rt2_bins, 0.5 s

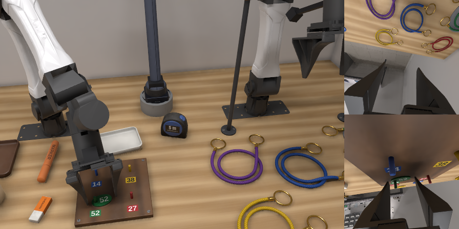R 335 -162 26, 65 15 -75, -20 98 2, 60. L 306 300 286, 45 -1 -89, 1 100 0, 75. Camera 794 -71 611, -77 12 -63, 15 99 0

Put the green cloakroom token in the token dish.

0 129 128 128 129 127 127 119 128 128 128 128 128 128 0
